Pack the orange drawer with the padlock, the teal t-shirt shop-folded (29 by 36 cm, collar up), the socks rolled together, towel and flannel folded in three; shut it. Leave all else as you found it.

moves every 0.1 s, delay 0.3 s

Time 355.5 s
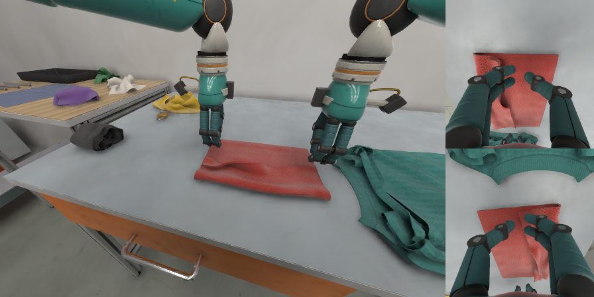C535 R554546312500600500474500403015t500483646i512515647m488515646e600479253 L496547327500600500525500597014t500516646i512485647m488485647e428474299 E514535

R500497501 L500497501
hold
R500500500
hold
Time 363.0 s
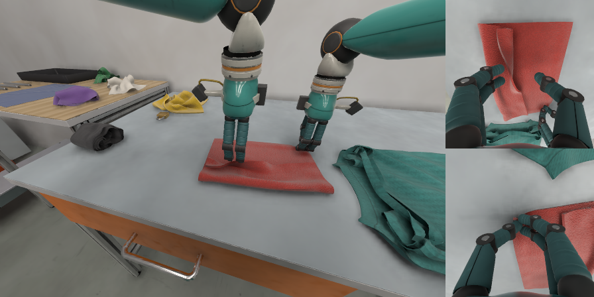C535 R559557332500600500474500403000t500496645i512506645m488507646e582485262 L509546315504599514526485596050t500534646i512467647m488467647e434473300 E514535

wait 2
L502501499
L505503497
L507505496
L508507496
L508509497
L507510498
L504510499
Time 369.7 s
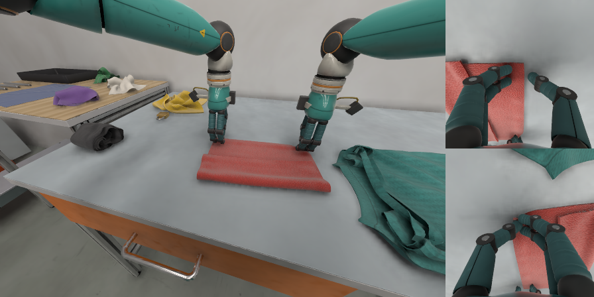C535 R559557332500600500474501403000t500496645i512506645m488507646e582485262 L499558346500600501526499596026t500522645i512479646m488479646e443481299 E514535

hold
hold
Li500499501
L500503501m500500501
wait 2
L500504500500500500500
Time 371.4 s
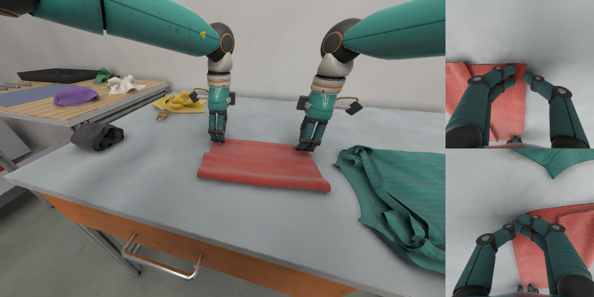C535 R559557332500600501474501403000t500496645i512506645m488507646e582485262 L499558346500600500526500596010t500514645i512487646m488487646e443481299 E514535

Lt500495500i500503501m500504501
Lt500495500i500503501
L500504500t500494500i500504501m500505500
Lt500498499i500505500m500501500
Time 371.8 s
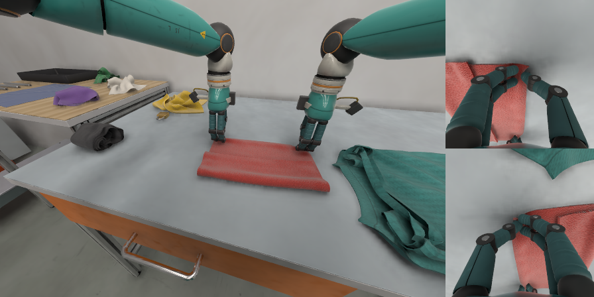C535 R559557332500600501474501403000t500496645i512506645m488507646e582485262 L499558346500600501526499596003t500510646i512490646m488490647e443481299 E514535

Li500506499m500501499
L500504500t500490495i500506497m500507497
Lt500479490i500513494m500515494
L500503501t500471484i500519490m500522490
Lt500470482i500521489m500523489
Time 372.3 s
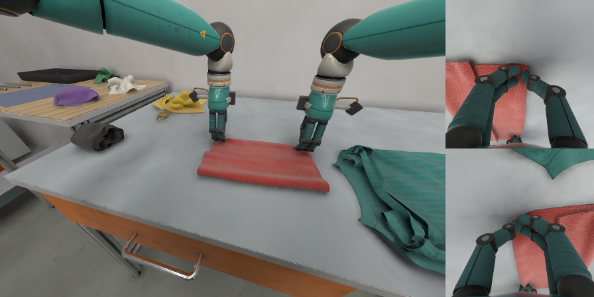C535 R559557332500600501474501403000t500496645i512506645m488507646e582485262 L499558346500600501526499596001t500510647i512493647m488491647e443481299 E514535

hold
hold
hold
hold
L500504500
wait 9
R500501499 L499501499
R500499498 L499499497
R500496497 L499496495m500521489
R499492496 L498493493
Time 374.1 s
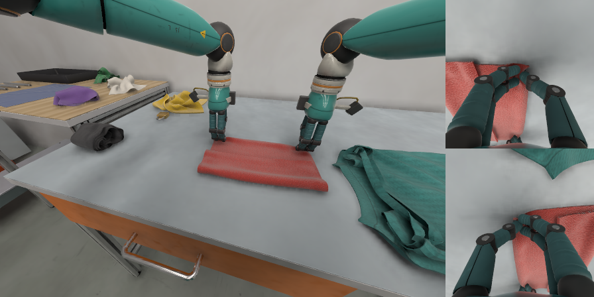C535 R559557331500600500474500403000t500496645i512506645m488507646e582485262 L499558346500600501526499596000t500508646i512493647m488493646e443481299 E514535

R499491495501499500500 L498491491501498500500
R498493493501497500500 L498491490501497500500
R498495492501497500500 L497492488501497500500t500481487m500513493
R498495491502497500500 L497493488501497500500
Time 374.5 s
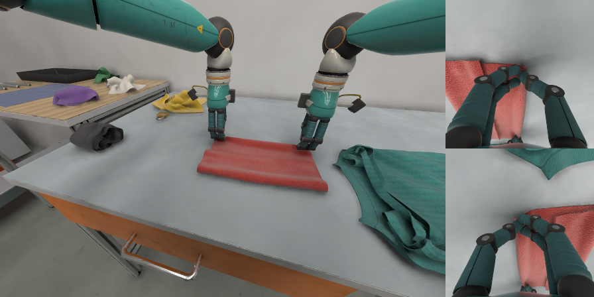C535 R558554330500600501474501403000t500496645i512506645m488507646e585483261 L498555344500600501526499597000t500502644i512494646m488499644e439478299 E514535

R498495491502497500500 L498494488501497500500
R498496490501497500500 L498494487502497500500
R498496490502498500500 L497494487502497499500
R498496490503499499500 L497495487503499499500
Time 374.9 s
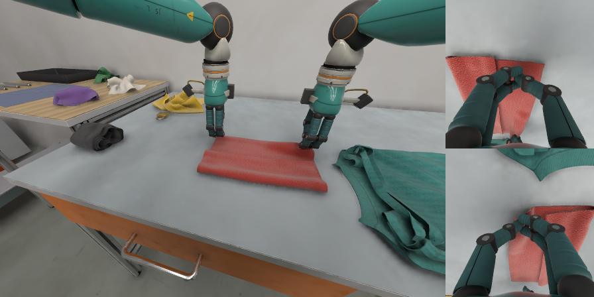C535 R558552327501600504479504402000t500496645i512506645m488507646e591482258 L497551339500600503521497598000t500499642i512497645m488500643e433476300 E514535

R498496489503500499500 L497495487503500500500
R498496489503500500500 L497495487504500500500t500487491i500512494m500508496
R498496489503500500500 L498496488504500499500t500493495i500507496m500503498
R498497490503500499500 L497497489503500499500t500499499i500502499m500498501
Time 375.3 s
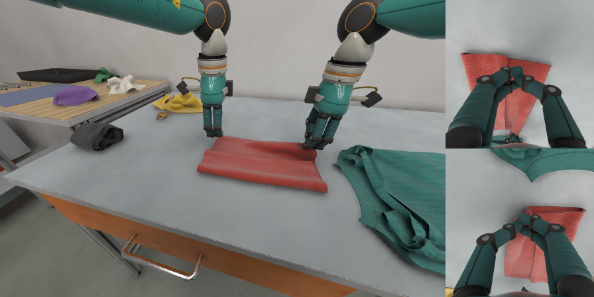C535 R557549322502600508482509402000t500496645i512506645m488507646e596481255 L496548332501600509518491598000t500499642i512497645m488500643e427474300 E514535

R499498492503500499500 L498498491502500500500t500504501i500497501m500494503
R499499494 L498498494t500504501
R500500497 L499499497501500500500m500495502
R500500499 Lm500495502
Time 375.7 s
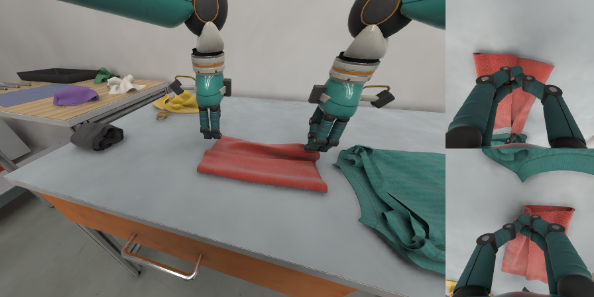C535 R556547318503599514482514403000t500496645i512506645m488507646e600481252 L495546328503599514518486597000t500501643i512496645m488498644e423472299 E514535

Lt500503500
Lm500494502
hold
hold
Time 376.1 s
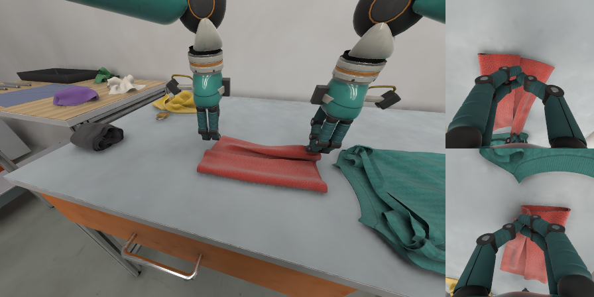C535 R555547317503599514482514403000t500496645i512506645m488507646e601481252 L495546327503599515518485597000t500503643i512495646m488498644e422472299 E514535

L503501504499502500500t500503501i500498501m500496502
L505501509498503500500t500509502i500493501m500493501
L507500514497505501500t500515502i500488501m500488501
L508501518496508501500t500515501i500487500m500488500
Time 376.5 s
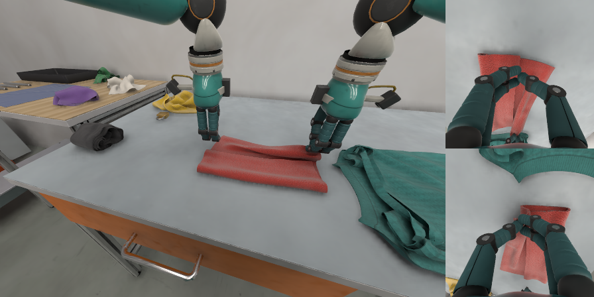C535 R555547317503599514482514403000t500496645i512506645m488507646e601481252 L496546328503599514520486597000t500506643i512494646m488492647e423472299 E514535

L510503519495509501500i500491500m500492500
L510503519495509502500t500504500
L509504518495510501500m500499500
L508505517496510501500t500499501
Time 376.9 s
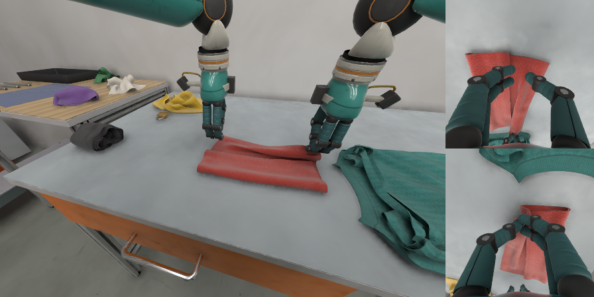C535 R555547317503599514482514403000t500496645i512506645m488507646e601481252 L499547335502600508529492595023t500521645i512482647m488481647e430473300 E514535

L507507514497508501500m500501500
L506508511498505501500
L505513509499503501500t500499500i500501500
L504516508500501500500
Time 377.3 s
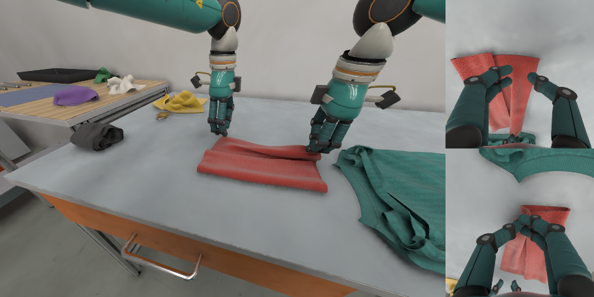C535 R555547317503599514482514403000t500496645i512506645m488507646e601481252 L503549342500600500543500590024t500521646i512480647m488480647e441475300 E514535

L502515505
L501510503
R500500500501500500500 L501505502500500500500
hold
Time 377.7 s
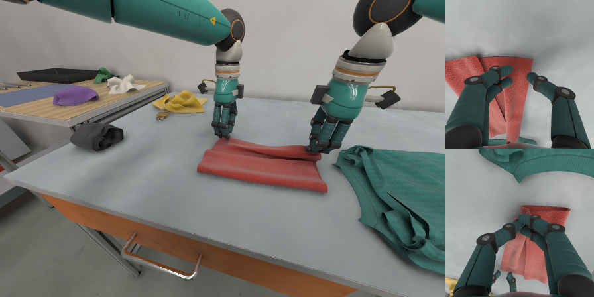C535 R555547317503599514482514403000t500496645i512506645m488507646e601481252 L504555345500600499545501589023t500521645i512481647m488481647e447479299 E514535

hold
hold
hold
L500502500
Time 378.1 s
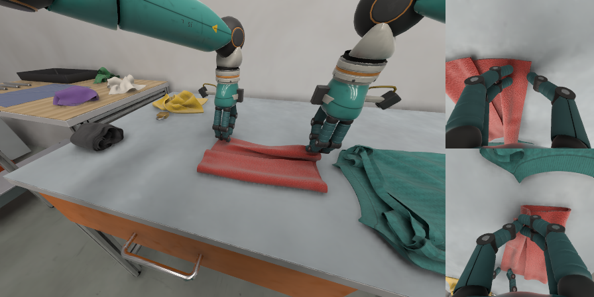C535 R555547317503599515482515403000t500496645i512506645m488507646e601481252 L504556346500600499545501589023t500521645i512481647m488481647e449480298 E514535

L500503500
L500504499
L500504500
L500504500
L500504500
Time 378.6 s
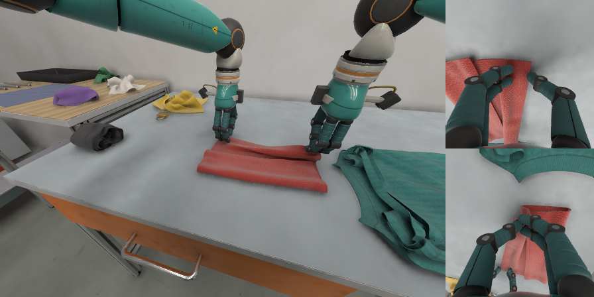C535 R555547317503599515482515403000t500496645i512506645m488507646e601481252 L504557346500600499545501589023t500521645i512481647m488481647e449480298 E514535

L500504500
L500504500
L500504500
L500504500
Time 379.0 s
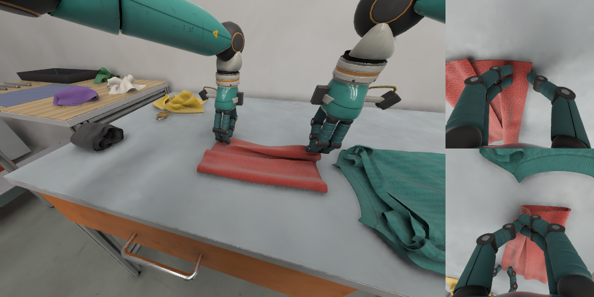C535 R555547317503599515482515403000t500496645i512506645m488507646e601481252 L504558346500600499545501589023t500520645i512481647m488481647e449481298 E514535

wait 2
Li500499501
hold
Lm500500499
hold
Lt500496500i500503500m500504500
Lt500495500i500504500
Lt500495500
Lt500495500i500504500m500504500
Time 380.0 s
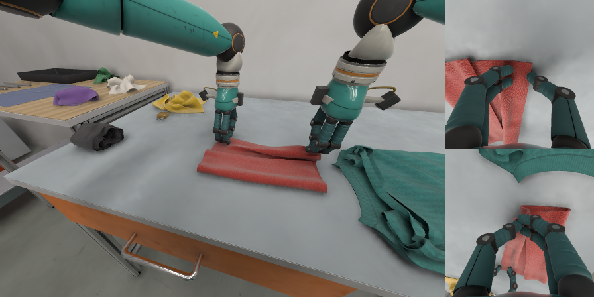C535 R555547317503599515482515403000t500496645i512506645m488507646e601481252 L504558346500600499545501589021t500520645i512482646m488481646e450481298 E514535

Lt500495500i500503501m500504500
Lt500495500i500503501m500504500
Lt500495500i500503501m500504501
Lt500495500i500504500m500504500
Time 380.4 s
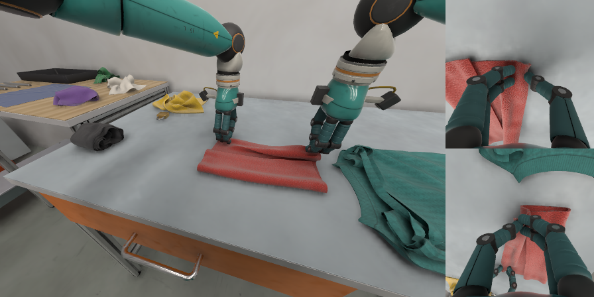C535 R555547317503599515482515403000t500496645i512506645m488507646e601481252 L504558346500600499545501589012t500514645i512486646m488485646e450481298 E514535

Lt500495500i500504500m500505500
Lt500495500i500504500m500505500
Lt500495500i500504500m500505500
Lt500499499i500505500m500501499
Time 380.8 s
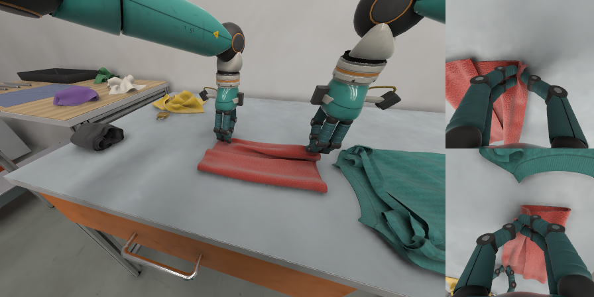C535 R555547317503599515482515403000t500496645i512506645m488507646e601481252 L504558346500600499545501589003t500509646i512489646m488489647e450481298 E514535

L499504500t500493496i500505498m500507497
Lt500482491i500513494m500515494
L500503501t500473485i500520490m500522490
Lt500471483i500522490m500523489
hold
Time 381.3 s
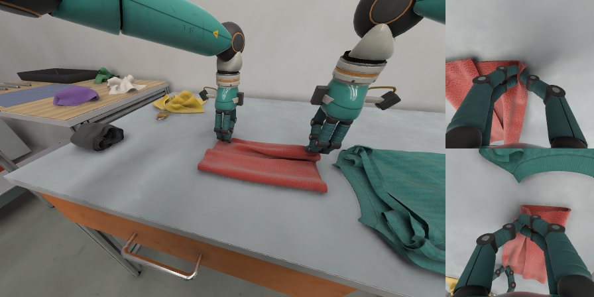C535 R555547317503599515482515403000t500496645i512506645m488507646e601481252 L504558345500600499545501589000t500508646i512490647m488490647e449481298 E514535

L499504500
Li500522489
hold
hold
hold
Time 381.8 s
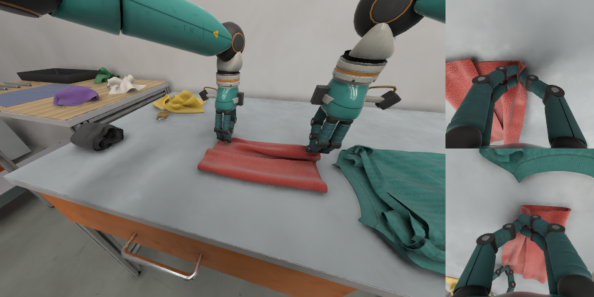C535 R555547317503599515482515403000t500496645i512506645m488507646e601481252 L504558346500600500545500589000t500507646i512490647m488490647e450481298 E514535

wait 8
L499500500
L498498499
L496495497
L495491496500499500500
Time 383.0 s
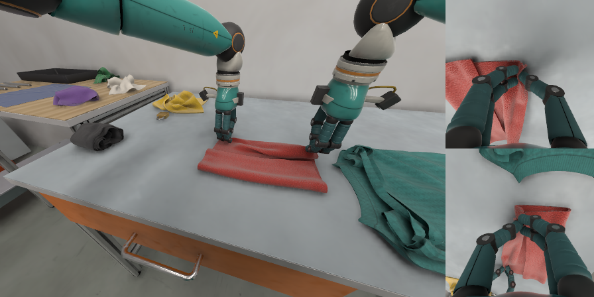C535 R555547317503599515482515403000t500496645i512506645m488507646e601481252 L504558346500600499545501589000t500507646i512490647m488490647e449481298 E514535

L494490494501494500500
L495491491502489500500
L494492490502487499500
L494493489502486499500
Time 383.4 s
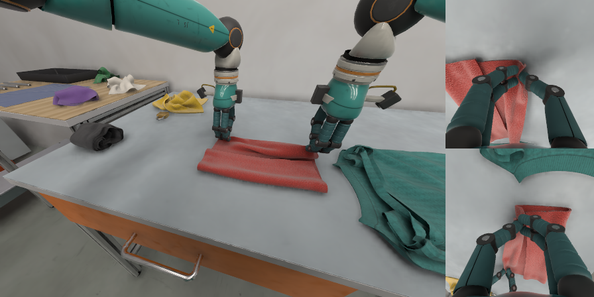C535 R555547317503599515482515403000t500496645i512506645m488507646e601481252 L502554344500600500541500591000t500507646i512490647m488491647e444479299 E514535

L493494488503488499500
L494494488503491499500
L494494488503494500500
L494494487504498500500
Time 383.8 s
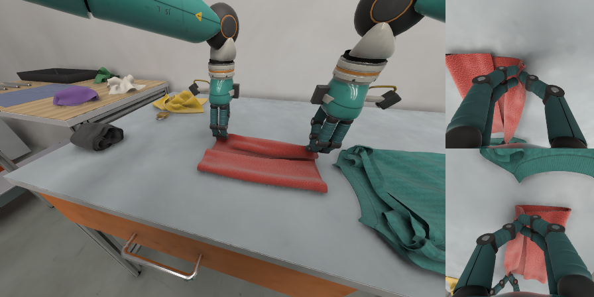C535 R555547317503599515482515403000t500496645i512506645m488507646e601481252 L500551340501600504524496597000t500507646i512490647m488491647e435476300 E514535

L495495488505500499500
L496496489504500499500
L497497491503500500500
L498498494
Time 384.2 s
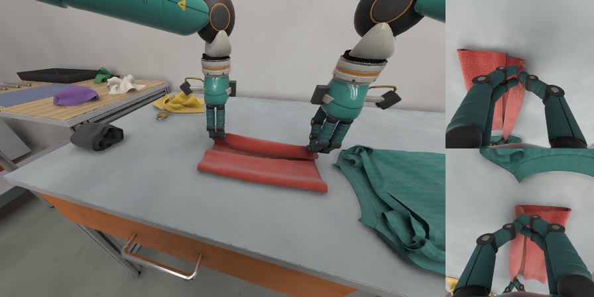C535 R555547317503599515482515403000t500496645i512506645m488507646e601481252 L498549334502599511518489598000t500507646i512490647m488491647e428473300 E514535

L498499497
L499500499500500500500
L500500500
hold
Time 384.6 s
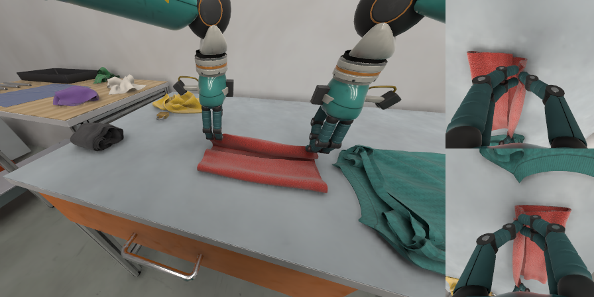C535 R555547317503599515482515403000t500496645i512506645m488507646e601481252 L496547331502599515518485597000t500507646i512490646m488491647e425472299 E514535

hold
R500501498501500500500 L500501498501500499500
R499502496502501500500 L499501496502501499500
R499502493503501499500 L497502493504501500500
R498503491505501499500 L496503491505501499500
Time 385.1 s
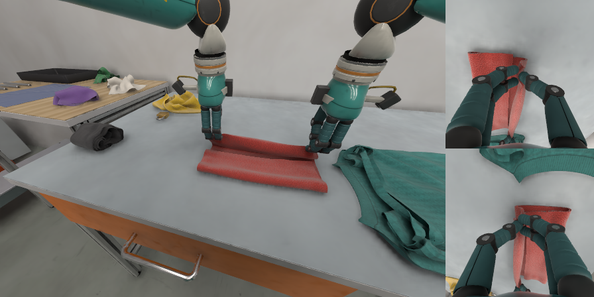C535 R555547317503599515482515403000t500496645i512506645m488507646e601481252 L496547331503599515518485597000t500507646i512490646m488491647e425472299 E514535

R498504489506502499500 L496504490506501499500
R498504489506502498500 L497504489506502499500
R498504489506502498500 L497503489507502499500
R498504489506502499500 L496504489507501498500
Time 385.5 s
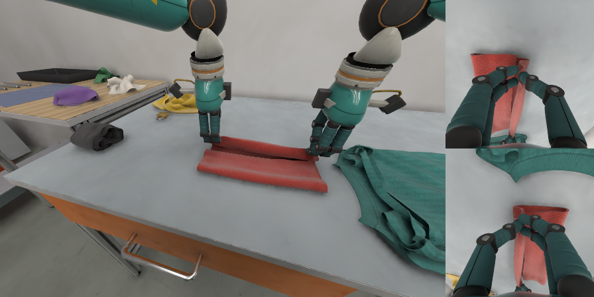C535 R555548314504598521481521404000t500496645i512505645m488507646e605482249 L495548328504598521519479596000t500507646i512490646m488491647e421473299 E514535

R498505489507501499500 L497505489507501498500
R497505489507500499500 L497505489507500499500
R498505488507500498500 L497505490507500499500t500472482
R498505489507500498500 L497505490507500499500
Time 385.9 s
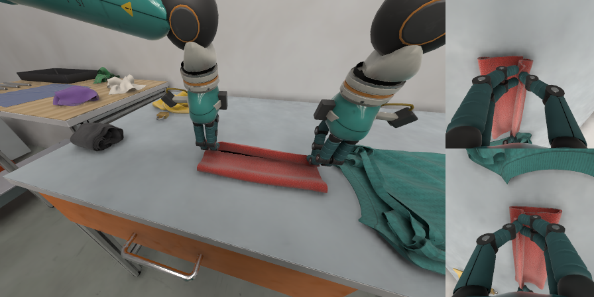C535 R554550309507595530479531407000t500496645i512505645m488507646e607484245 L494550323508595531521468593000t500507646i512491646m488491647e417474297 E514535

R498505490507500499500 L497505490507500499500
R498505491506500499500 L497504491506500498500e497503499
R499503492504500499500 L498503493504500499500e498502499
R499502495503500499500 L499502496503500499500e499503499
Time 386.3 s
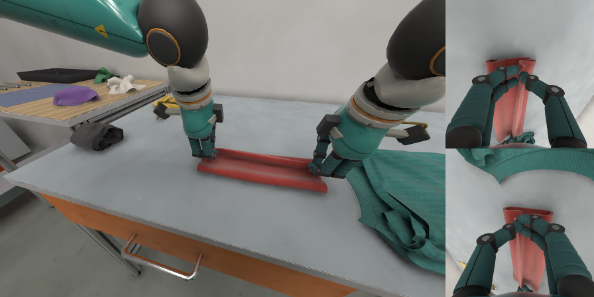C535 R552552304509591540480541411000t500496645i512505645m488507646e610487242 L493552319509591541520458588000t500507646i512491646m488491647e415477297 E514535

R500501498
L499502499
hold
hold
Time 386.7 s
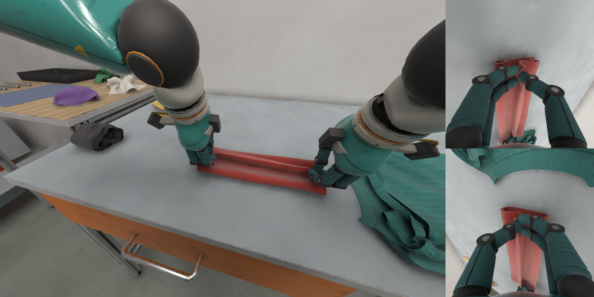C535 R552553302510588546480547414000t500496645i512505645m488507646e610488241 L492553316511588546520452586000t500507646i512491646m488492647e414478296 E514535

hold
hold
hold
R500500500
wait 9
R500500499498500500500t500521487i500485493m500484492 L499500499499499501500t500476485i500518492m500518491
R500499499496500501500t500507494i500496497m500494496 L499499499496499501500t500490493i500508496m500508496
R500499499495500501500t500491499i500507500m500506500 L500499499495500501500t500505498i500497499m500496499
R500500499495501501500t500487501i500511501m500509501 L500500499495500501500t500509499i500493500m500492500
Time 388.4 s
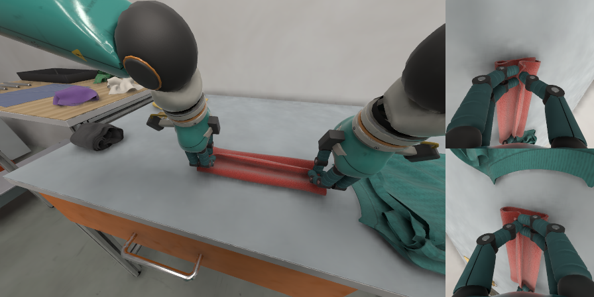C535 R552553302510588546481547414000t500496645i512505645m488507646e610488241 L492553316511588546520453586000t500507646i512491646m488492647e415477296 E514535

R500500499495500501500t500486502i500512502m500510502 L499500499495500502500t500510500i500491501m500491500
R499499499495500501500t500491501i500507501 L500499499495500502500i500494502m500494501
R499499499495500501500t500497500i500502500m500503500 L500499499495500501500t500502501i500498501m500498501
R499500499495500501500 L500500498495500501500
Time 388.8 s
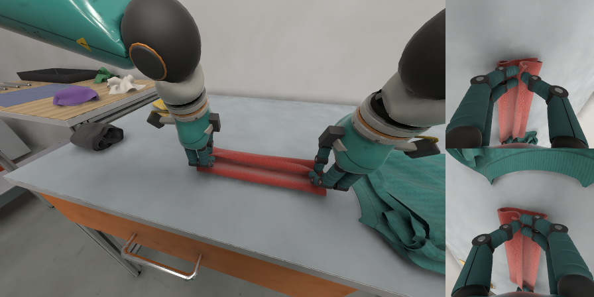C535 R552553301509592538480539410012t500485645i512514646m488514646e610487242 L492553315509592539520460590012t500515645i512486646m488486646e415476297 E514535

R499499499495500501500m500499500 L499500499495500501500t500499500
R500499499496500501500t500505498i500497499m500495499 L500500499495500501500
R500500499t500510497i500493498m500492498
R500500499499500500500t500512495i500491497m500490496
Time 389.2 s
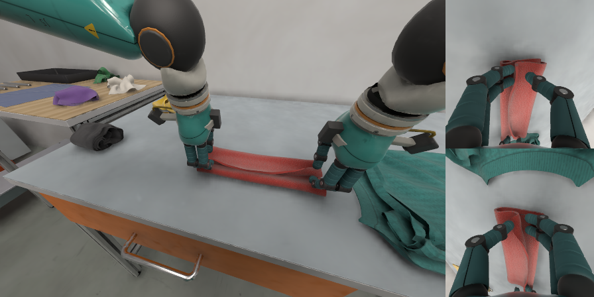C535 R551553300507594532479533408018t500482645i512516646m488517646e609486243 L492553315507594533521467592017t500517646i512484647m488483647e415475297 E514535

Rt500497502i500502501m500503501
hold
hold
hold
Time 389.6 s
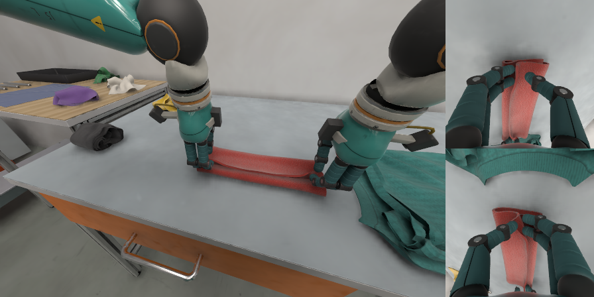C535 R551552300507595529479530407000t500492642i512510644m488508644e609485243 L491553314506595529521470593017t500517645i512484647m488484647e416475297 E514535

hold
R499500499498500501500 L499500499498500501500
R499501498495500502500 L499501498495500501500
R499500497491500502500 L499501497491501502500
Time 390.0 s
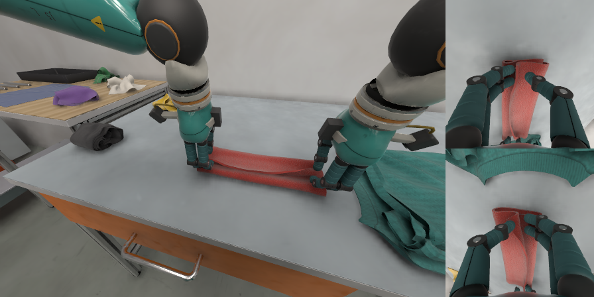C535 R551552300507595529479530407015t500483646i512515646m488515647e609485243 L491553314506595529521470593017t500517645i512484647m488484647e416475297 E514535

R498500494489500502500 L499501494488501502500
R497500492489499503500 L498500492488500502500
R498500490489499503500 L497500490489500502500
R497500488490500502500 L497499488491500502500
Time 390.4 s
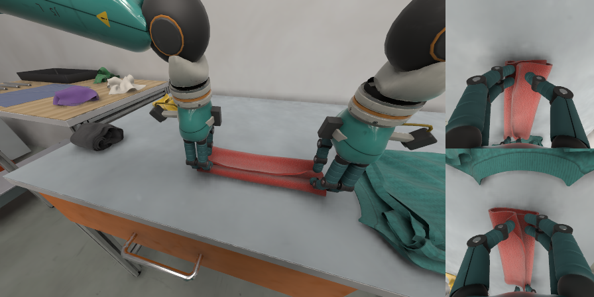C535 R551553298504598520478520405015t500483646i512516646m488515647e608485245 L491553313504598520522480595017t500517645i512484647m488484647e416474297 E514535

R496499487493500501500 L497499487493500502500
R497498490495500501500 L497498490495500501500
R499496494496500501500 L498496495496500501500
R500491497 L499491498
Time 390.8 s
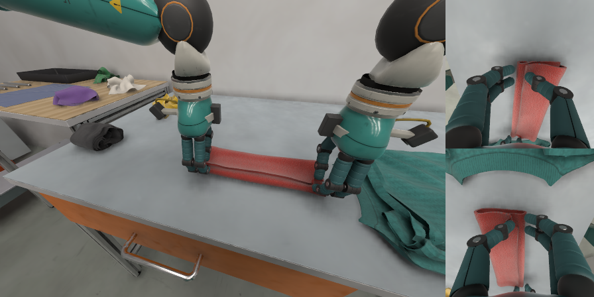C535 R549553292501600504478504402015t500483646i512516646m488515647e607484246 L489553307501600504522496597017t500517645i512484647m488484647e417474297 E514535

R500486498 L499487499
R500484499 L498485500e497488500
R500485500 L499485500500501500500e498488500
R500486501500501500500 L499486501e498490500
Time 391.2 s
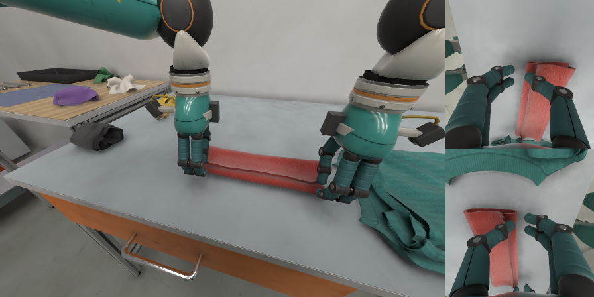C535 R549550291500600500478500402015t500483646i512516646m488515647e607483246 L489550306500600500522500598017t500517645i512484647m488484647e416473297 E514535

R501488501 L499487502
R501488503500501500500 L500487503500501500500
R501487504 L501487504
R501488505500501500500 L501487506500501500500
